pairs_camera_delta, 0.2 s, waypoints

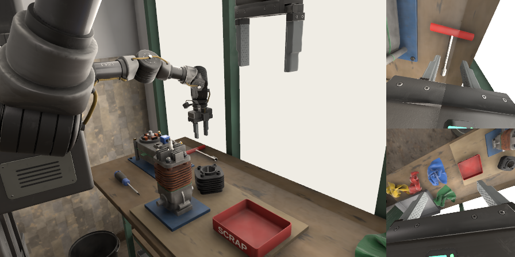R 124 -116 486, 6 94 33, -46 -26 85, 110. L 39 28 1332, 6 95 32, 79 -24 56, 45. Base. Camera 565, -6 -94 -32

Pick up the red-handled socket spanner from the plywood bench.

R: position x=+0 y=+0 z=-1 | L: position x=+1 y=+8 z=+2 rotation rx=+0.1 ry=+0.1 rz=-0.2 | base forward=+0 left=+0 turn_left=+0.0
